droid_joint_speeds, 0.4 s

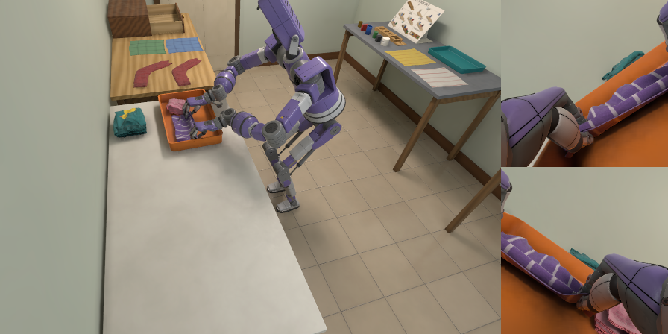R joints 82 39 -71 103 -9 -60 80, 645 -115 30, 53 1 -85, 85 1 53, 0, tips 15 40 126, 22 51 126, 5 50 126, -13 47 122. L joints 95 36 -89 102 -7 -66 92, 643 88 30, 53 0 -85, -85 -1 -53, 0, tips 16 -36 124, 22 -50 125, 6 -49 125, -13 -47 122. Torso joints 343. Base. Camera 784 1287 1034, -25 -66 -71, -95 31 5

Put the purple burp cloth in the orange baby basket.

[0.01, 0.00, 0.00, 0.03, 0.00, -0.06, -0.02, 0.84, -0.012, -0.131, 0.045, 0.009, 0.098, 0.028, -0.001, 0.066, 0.012, 0.000, 0.053, 0.001, 0.01, 0.01, 0.00, 0.02, 0.02, 0.00, -0.03, 0.84, -0.010, 0.115, 0.043, 0.007, -0.090, 0.027, -0.002, -0.070, 0.016, 0.000, -0.053, 0.001, 0.000, 0.000, 0.000, 0.000]
